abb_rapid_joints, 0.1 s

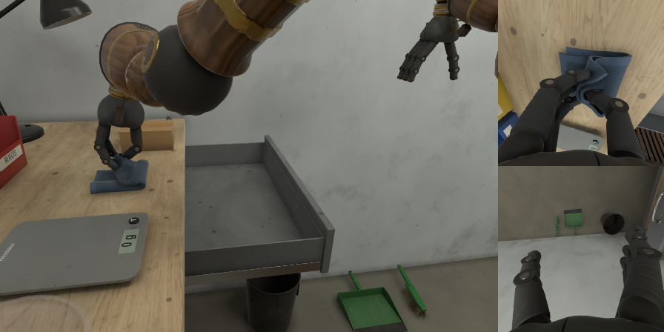R joints 53 0 62 0 -114 -90, 699 -237 454, 0 0 -100, 0 100 0, 126, tips 0 -75 145, 23 74 147, 0 74 147, -23 74 147. L joints 33 31 56 12 -89 75, 585 593 292, -1 24 -97, 4 -97 -24, 1, tips 0 10 146, 23 3 144, 0 -9 148, -23 1 144. Torso joints 916. Camera -113 424 585, 89 -17 -42, -18 -98 2
T_ROB_R: MoveAbsJ [52.7,0.0,61.5,0.0,-114.2,-90.0], vmax, fine, tool0;
T_ROB_R: g_MoveTo 126.1;
T_ROB_R: Set_thumb [0.0,-75.3,145.1];
T_ROB_R: Set_index [23.0,73.6,146.7];
T_ROB_R: Set_middle [0.0,73.6,146.7];
T_ROB_R: Set_ring [-23.0,73.6,146.7];
T_ROB_L: MoveAbsJ [33.3,31.4,55.5,12.4,-89.4,74.8], vmax, fine, tool0;
T_ROB_L: g_MoveTo 1.4;
T_ROB_L: Set_thumb [0.0,9.9,145.7];
T_ROB_L: Set_index [23.0,3.3,144.2];
T_ROB_L: Set_middle [0.0,-9.2,148.3];
T_ROB_L: Set_ring [-23.0,0.6,144.3];
Set_torso [916.4];

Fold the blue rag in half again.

T_ROB_L: MoveAbsJ [34.4,32.1,52.6,12.7,-87.6,73.5], vmax, fine, tool0;
T_ROB_L: g_MoveTo 0.0;
T_ROB_L: Set_thumb [0.0,-2.9,139.9];
T_ROB_L: Set_index [23.0,4.1,143.9];
T_ROB_L: Set_middle [0.0,1.9,144.2];
T_ROB_L: Set_ring [-23.0,0.9,144.3];
